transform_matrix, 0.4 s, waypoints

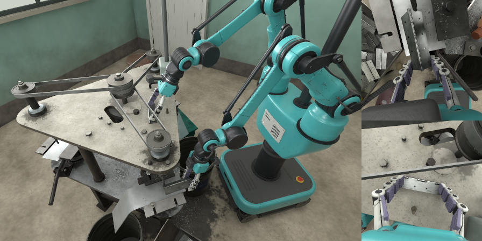R 734 -28 906, 52 -4 -85, -7 -100 0, 93. L 627 194 652, 28 3 -96, 12 -99 0, 46. Camera 774 646 1458, -18 -71 -68, -97 24 0
right matrix: 0.852 -0.074 0.517 0.734 -0.065 -0.997 -0.036 -0.028 0.519 -0.003 -0.855 0.906; gripper: 0.093
left matrix: 0.953 0.119 0.279 0.627 0.114 -0.993 0.034 0.194 0.281 -0.001 -0.960 0.652; gripper: 0.046

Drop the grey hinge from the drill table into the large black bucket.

right matrix: 0.853 -0.078 0.516 0.736 -0.068 -0.997 -0.039 -0.029 0.518 -0.002 -0.855 0.901; gripper: 0.092
left matrix: 0.954 0.119 0.277 0.628 0.114 -0.993 0.034 0.194 0.279 -0.001 -0.960 0.651; gripper: 0.040
